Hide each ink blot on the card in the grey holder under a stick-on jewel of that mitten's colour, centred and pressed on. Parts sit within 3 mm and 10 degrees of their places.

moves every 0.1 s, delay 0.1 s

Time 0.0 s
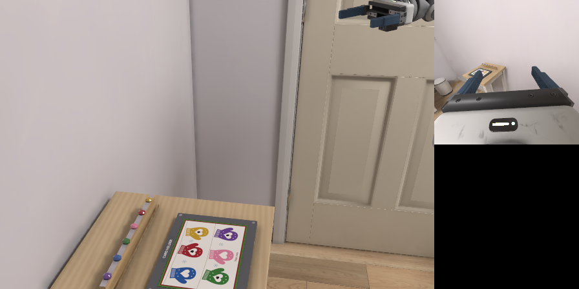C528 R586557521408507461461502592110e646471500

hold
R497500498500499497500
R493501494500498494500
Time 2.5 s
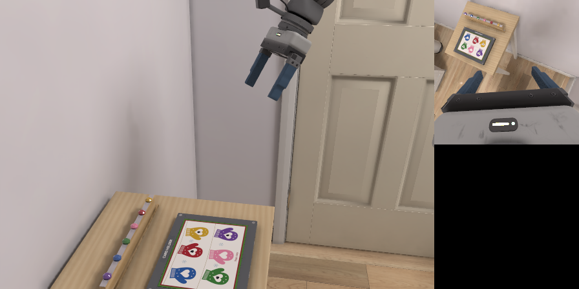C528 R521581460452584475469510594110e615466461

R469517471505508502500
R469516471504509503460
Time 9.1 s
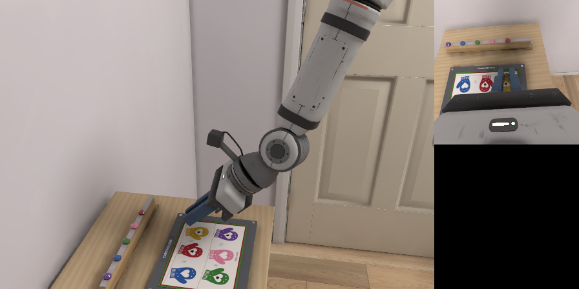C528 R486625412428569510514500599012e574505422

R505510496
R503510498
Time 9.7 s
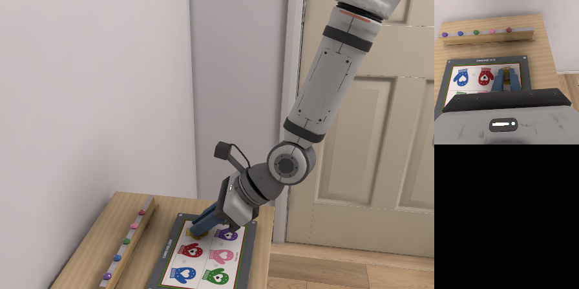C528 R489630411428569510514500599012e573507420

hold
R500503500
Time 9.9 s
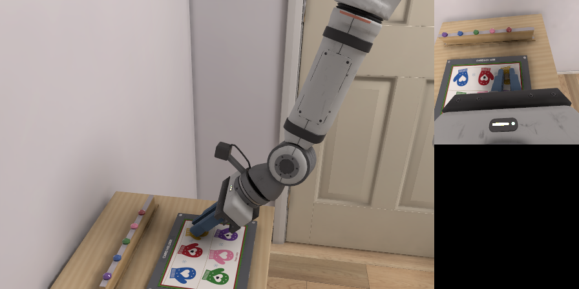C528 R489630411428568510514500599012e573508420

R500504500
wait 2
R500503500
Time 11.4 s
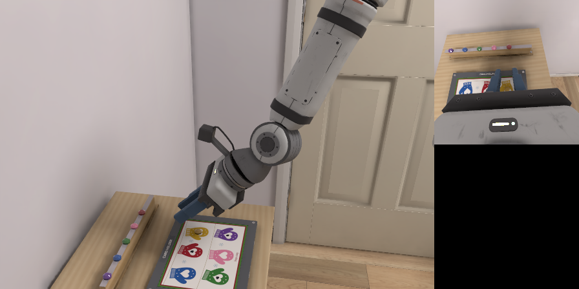C528 R481621413428569510514500599024e574504423

R456496512500500501500
R464504509
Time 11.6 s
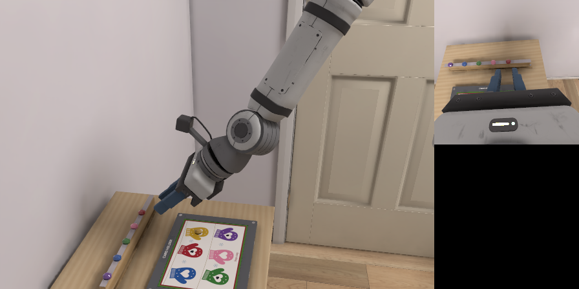C528 R471619416428569510514500599024e572506426

R476511506
R486513503
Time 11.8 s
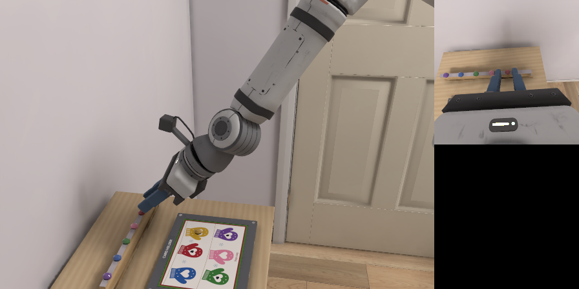C528 R466620417428568510514500599024e569510428

R495512501
R499508500
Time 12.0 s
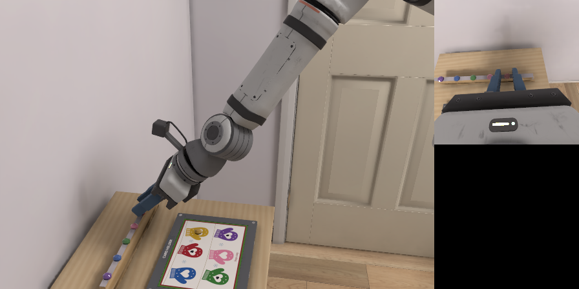C528 R462623418428568510514500599024e567514428

R500504500
hold
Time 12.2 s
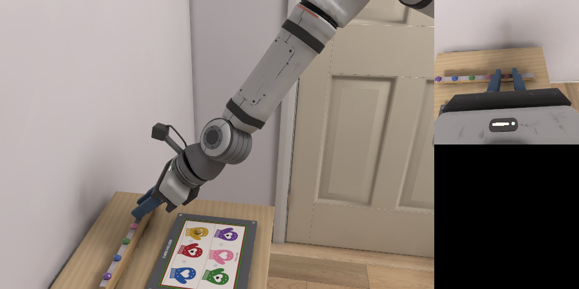C528 R462624418427568510514500599024e566515428

hold
R500501500
R500500500500500499476
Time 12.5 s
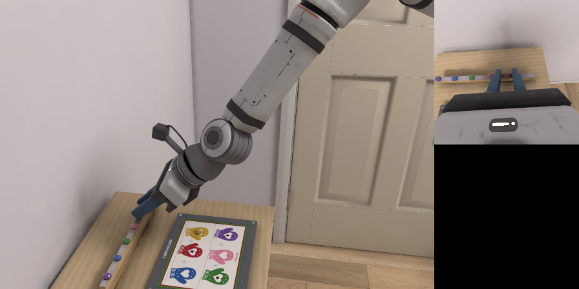C528 R462624418427568510514500599024e566516428

hold
hold
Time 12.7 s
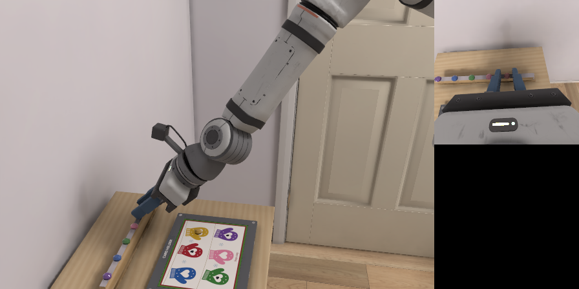C528 R462624418428568510514500599024e566515428

R501499501
hold
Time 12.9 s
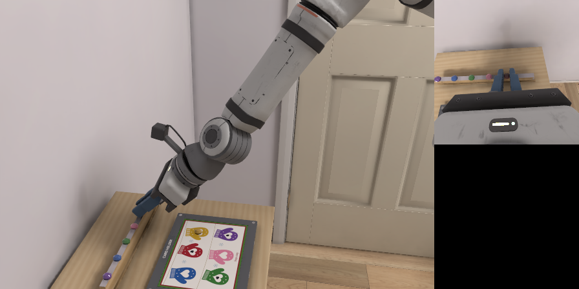C528 R462624418428568510514500599013e566515428

hold
hold
R503494498
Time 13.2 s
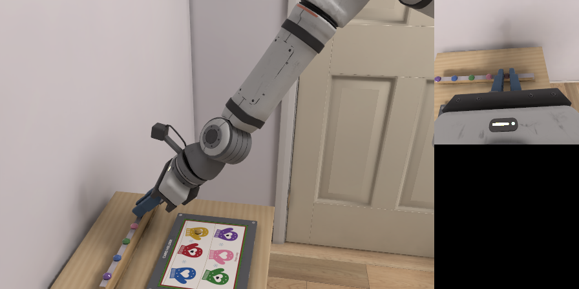C528 R462624418428568510514500599012e566515428

R506490495
R514487488
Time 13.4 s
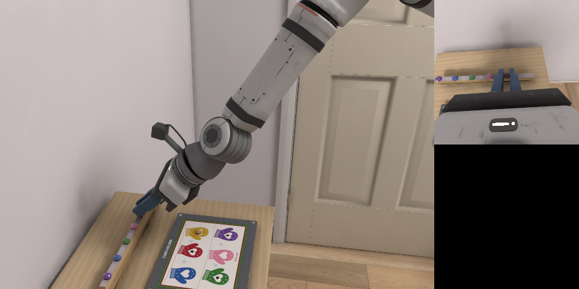C528 R462623418428568510514500599012e566515428

R523491482
R530495474
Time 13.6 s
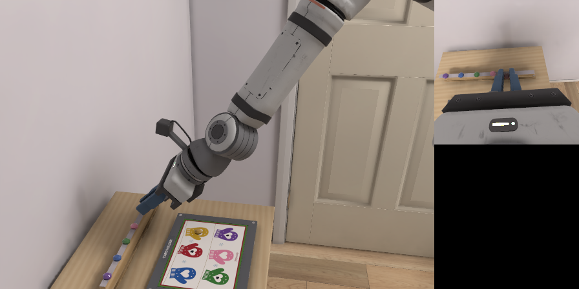C528 R466621415428568510514500599012e568512427

R534500472
R532504472
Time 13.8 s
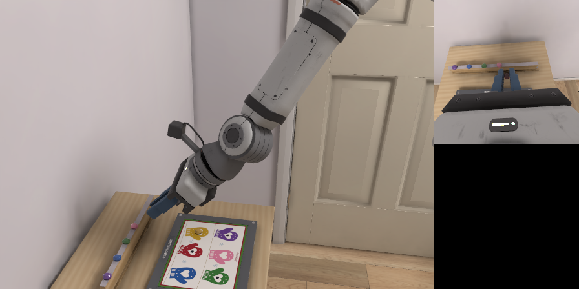C528 R472620410428568510514500599012e571509424

R528507476500500500500
R523508481
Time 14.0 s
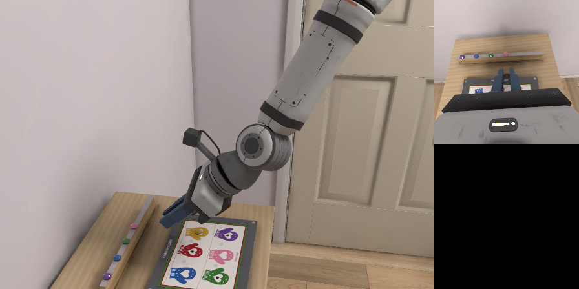C528 R478621404428568510514500599012e573507420

R517508486
R510508492
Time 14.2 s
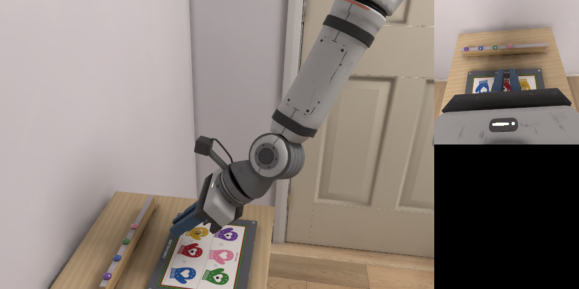C528 R482622401428568510514500599012e575507417

R504508497
hold
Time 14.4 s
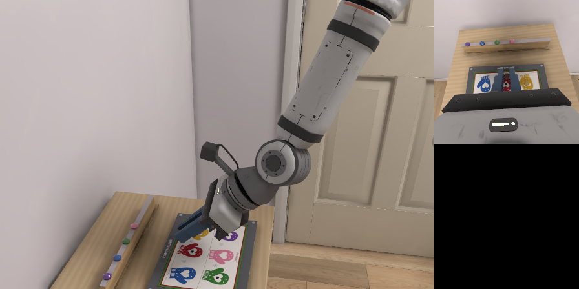C528 R484624399428568510514500599012e575507415

R500503500
hold
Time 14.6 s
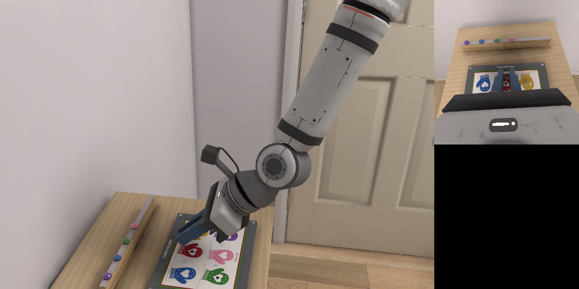C528 R484625399428568510514500599012e575508415

hold
hold
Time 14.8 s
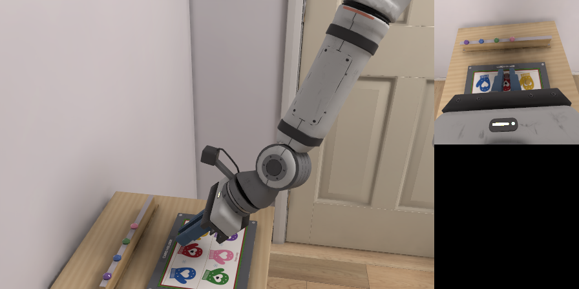C528 R484625399428568510514500599012e575508415

hold
R504502498
R508506496
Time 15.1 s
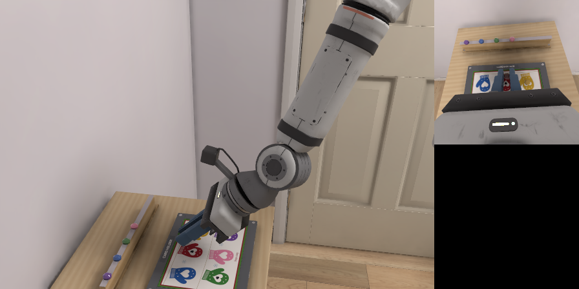C528 R484625399428568510514500599012e575508415

R509509495
R506511497
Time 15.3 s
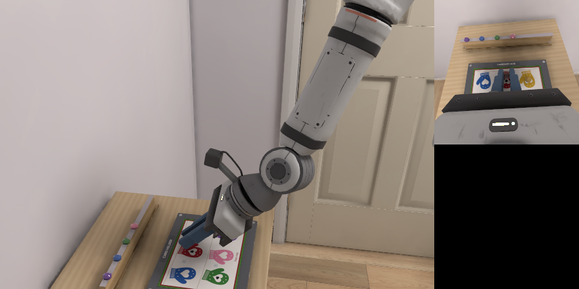C528 R486627398428568510514500599012e575508414

R502509499
R500506500
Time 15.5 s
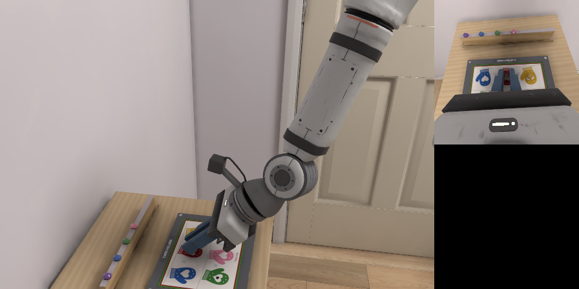C528 R487629397428568510514500599012e575510413

R500504500
R501504500
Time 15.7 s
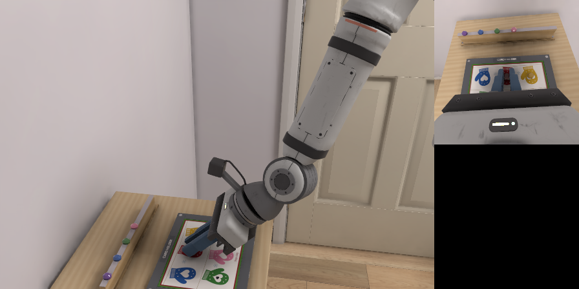C528 R487630397428568510514500599012e574511413

hold
hold
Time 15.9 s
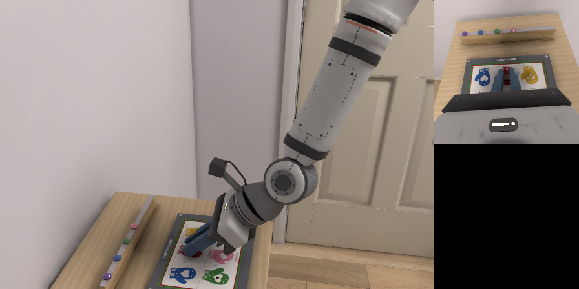C528 R487630397427568510514500599012e574511412

R501502500
R501501500500500499512
hold
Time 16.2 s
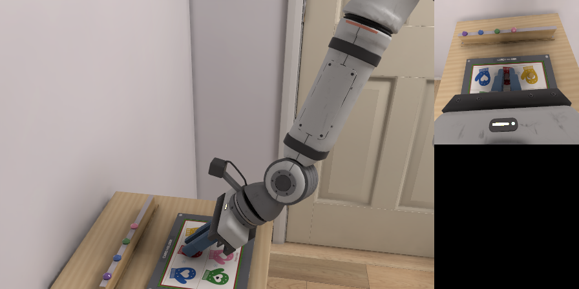C528 R487630397427568510514500599012e574511412

hold
hold
